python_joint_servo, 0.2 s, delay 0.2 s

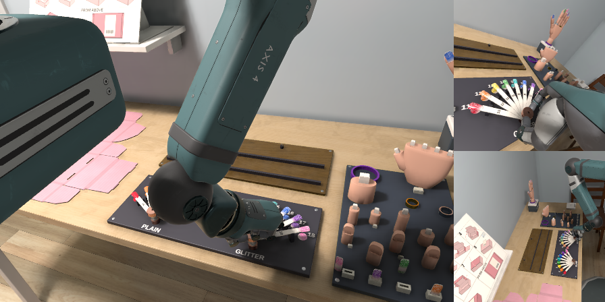R joints 35 85 132 -74 22, 300 -136 830, 15 17 -97, 61 -79 -4, 8, tips 19 31 106, 18 62 108, 7 45 63. Torso joints 863. Base. Camera -45 -256 1273, 76 33 -56, 34 -93 -9
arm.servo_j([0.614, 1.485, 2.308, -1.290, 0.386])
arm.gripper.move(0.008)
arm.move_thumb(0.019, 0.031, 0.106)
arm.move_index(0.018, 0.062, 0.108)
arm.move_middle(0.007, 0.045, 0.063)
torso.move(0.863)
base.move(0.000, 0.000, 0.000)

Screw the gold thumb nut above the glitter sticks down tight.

arm.servo_j([0.614, 1.488, 2.308, -1.296, 0.387])
arm.gripper.move(0.013)
arm.move_thumb(0.019, 0.026, 0.108)
arm.move_index(0.018, 0.067, 0.108)
